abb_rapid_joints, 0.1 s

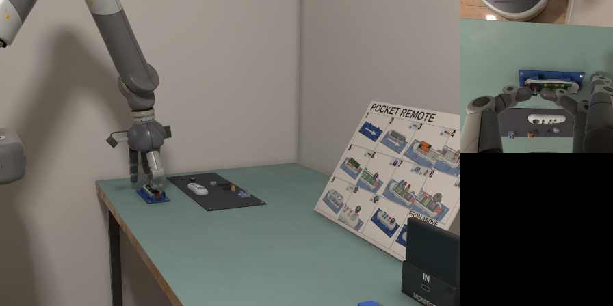R joints -13 27 7 126 -19 24 -62, 493 144 38, 12 1 -99, 5 100 2, 14, tips 0 -20 158, 30 108 170, 0 17 160, -30 106 171. Torso joints 712. Camera 79 -1279 404, 40 90 -19, 91 -41 -1
MoveAbsJ [-13.1,27.2,6.9,126.0,-19.2,24.2,-62.2], vmax, fine, tool0;
g_MoveTo 14.1;
Set_thumb [0.0,-20.2,157.8];
Set_index [30.3,107.6,170.3];
Set_middle [0.0,17.2,160.1];
Set_ring [-30.3,106.2,170.6];
Set_torso [712.5];

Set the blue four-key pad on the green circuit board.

MoveAbsJ [-13.0,26.9,7.0,126.0,-19.2,24.6,-62.4], vmax, fine, tool0;
g_MoveTo 14.5;
Set_thumb [0.0,-20.7,157.9];
Set_index [30.3,121.2,159.8];
Set_ring [-30.3,120.8,159.8];
